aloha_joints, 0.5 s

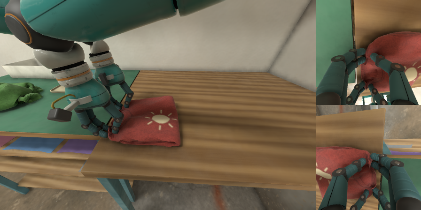R joints 93 -8 -85 54 83 -86 -13, 382 163 25, 1 -17 -99, -6 98 -17, 10, tips 0 -14 146, 12 13 147, -12 13 147. L joints 71 52 -71 87 -94 71 -38, 501 171 25, 0 -17 -99, 6 -98 17, 11, tips 0 14 145, 12 -15 146, -12 -14 147. Torso joints 483. Base. Head 6 36. Camera 195 9 254, 81 8 -58, 10 -100 0
[1.243, 0.899, -1.236, 1.511, -1.646, 1.243, -0.672, 0.09, 0.000, 0.014, 0.145, 0.012, -0.015, 0.146, -0.012, -0.014, 0.147, 1.631, -0.132, -1.480, 0.936, 1.456, -1.504, -0.224, 0.08, 0.000, -0.014, 0.146, 0.012, 0.013, 0.147, -0.012, 0.013, 0.147, 0.483, 0.000, 0.000, 0.000, 0.099, 0.621]

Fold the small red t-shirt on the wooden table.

[1.247, 0.890, -1.238, 1.508, -1.647, 1.245, -0.665, 0.00, 0.000, 0.004, 0.145, 0.012, -0.006, 0.146, -0.012, -0.005, 0.147, 1.643, -0.115, -1.502, 0.960, 1.483, -1.489, -0.215, 0.00, 0.000, -0.004, 0.146, 0.012, 0.003, 0.147, -0.012, 0.003, 0.146, 0.483, 0.000, 0.000, 0.000, 0.099, 0.621]
